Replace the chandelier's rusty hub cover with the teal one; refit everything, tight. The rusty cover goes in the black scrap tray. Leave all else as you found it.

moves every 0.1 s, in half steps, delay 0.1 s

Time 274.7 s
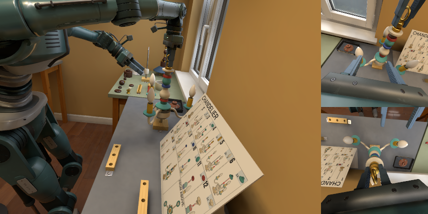C525 R515539450500600501489499599025e474491386 L485553462583556501502500400069e412529531

R500500500497614500500e493490508
R500500500497614500500
R500500500499612498500
R500500500499614498500
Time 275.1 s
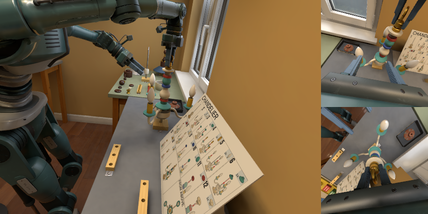C525 R515539450500600500573500568025e474489387 L485553462583556501502500400069e412529531

R500500500500614500500
R500500500500614500500
R500500500497614500500
R500500500499606498500
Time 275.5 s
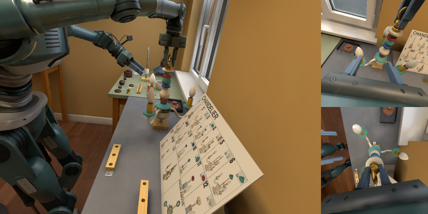C525 R515539450500600500600500502025e473488387 L485553462583556501502500400069e412529531

R500498500500568500500
hold
R500498500500504500500
hold
